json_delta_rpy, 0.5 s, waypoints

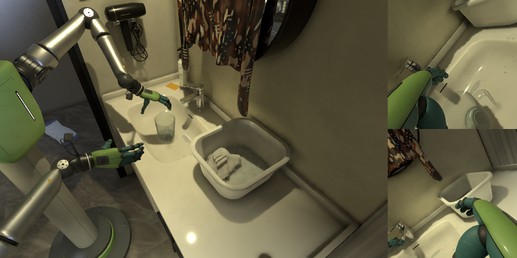R 474 51 1044, 17 93 -34, 99 -14 9, 96, tips 15 -23 118, 21 116 118, 4 117 120, -13 116 116, -28 114 95. L 487 398 935, 8 3 -100, -96 -26 -9, 96, tips 15 27 115, 21 -119 115, 4 -120 116, -12 -120 113, -27 -114 95. Camera 827 -497 1653, -12 73 -67, 99 14 -2

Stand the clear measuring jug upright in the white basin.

{"right": {"position": {"x": 0.2, "y": -0.1, "z": -0.1}, "thumb": {"thumb_x": -0.9, "thumb_y": 0.6, "thumb_z": -0.3}, "middle": {"middle_x": 0.1, "middle_y": 0.0, "middle_z": 0.0}, "ring": {"ring_x": -0.2, "ring_y": -0.1, "ring_z": 0.2}, "little": {"little_x": 0.0, "little_y": 0.1, "little_z": 0.0}}, "left": {"position": {"x": 0.3, "y": -51.3, "z": 99.7}, "rotation": {"roll": 1.1, "pitch": -3.9, "yaw": 1.8}, "thumb": {"thumb_x": 0.0, "thumb_y": 0.1, "thumb_z": -0.1}, "middle": {"middle_x": 0.0, "middle_y": 0.0, "middle_z": 0.1}, "ring": {"ring_x": 0.1, "ring_y": 0.6, "ring_z": 0.3}, "little": {"little_x": -0.6, "little_y": -2.7, "little_z": -2.7}}}
